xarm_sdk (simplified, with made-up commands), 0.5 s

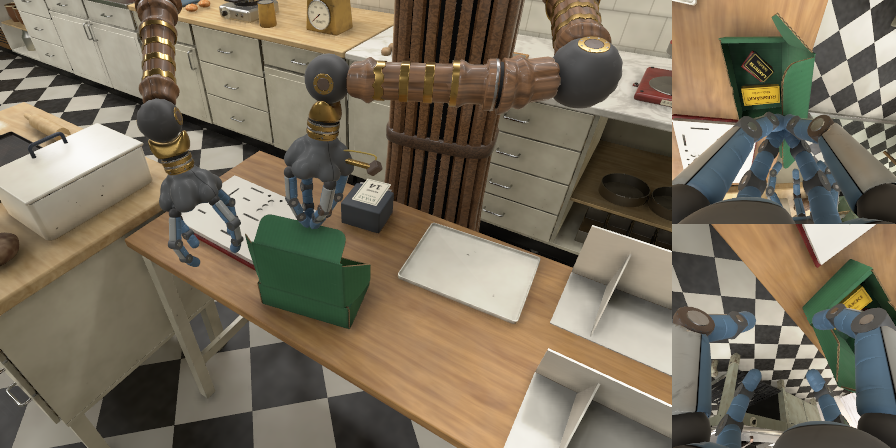R 778 -297 190, 9 26 -96, 3 96 27, 102, tips 0 -61 179, 61 0 179, 0 61 179, -61 0 179. L 703 -81 271, 19 -8 -98, 67 74 7, 1, tips 0 9 180, 9 0 180, -1 -11 181, -11 0 180. Base. Camera 1333 276 863, -69 -33 -65, -41 91 -3
right.set_servo_cartesian([777.7, -296.8, 189.6, 164.4, 4.5, 177.1])
right.set_gripper_position(443)
right.move_thumb(0.0, -60.7, 179.1)
right.move_index(61.0, -0.2, 178.8)
right.move_middle(-0.2, 60.7, 178.6)
right.move_ring(-60.9, -0.4, 178.9)
left.set_servo_cartesian([702.8, -81.5, 271.0, 175.9, 11.2, 137.3])
left.set_gripper_position(3)
left.move_thumb(0.0, 9.4, 179.7)
left.move_index(9.0, 0.3, 180.2)
left.move_middle(-1.0, -10.9, 180.7)
left.move_ring(-11.5, -0.2, 180.1)
base.move(0.0, 0.0, 0.0)

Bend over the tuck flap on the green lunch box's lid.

right.set_servo_cartesian([778.3, -296.8, 189.0, 164.5, 4.4, 177.1])
right.set_gripper_position(445)
right.move_thumb(0.0, -61.2, 179.0)
right.move_index(61.1, -0.2, 178.7)
right.move_middle(-0.2, 60.8, 178.6)
right.move_ring(-61.0, -0.4, 178.8)
left.set_servo_cartesian([689.6, -82.3, 251.1, 173.2, 13.3, 137.2])
left.set_gripper_position(0)
left.move_thumb(0.0, 1.5, 175.7)
left.move_index(-2.0, 0.3, 174.1)
left.move_middle(0.1, 1.5, 173.8)
left.move_ring(-0.2, 0.5, 174.1)
